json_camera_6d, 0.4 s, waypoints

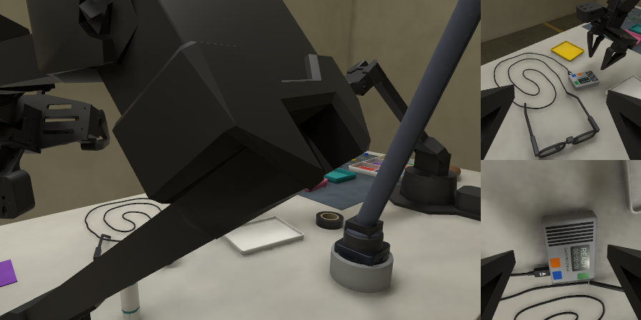R -66 72 805, -21 97 14, 21 18 -96, 66. L -227 -27 499, 16 20 97, 99 0 -16, 66. Camera 340, 0 -97 -24
{"right": {"position": [-0.066, 0.072, 0.805], "rotation": [0.953, 0.176, 0.247, 0.215, 0.183, -0.959], "gripper": 0.066}, "left": {"position": [-0.227, -0.027, 0.499], "rotation": [0.035, -0.981, 0.193, 0.987, 0.003, -0.163], "gripper": 0.066}}

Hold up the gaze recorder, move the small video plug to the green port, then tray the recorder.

{"right": {"position": [-0.070, 0.130, 0.807], "rotation": [0.940, 0.176, 0.293, 0.250, 0.231, -0.940], "gripper": 0.066}, "left": {"position": [-0.227, -0.027, 0.499], "rotation": [0.035, -0.980, 0.194, 0.987, 0.003, -0.164], "gripper": 0.066}}
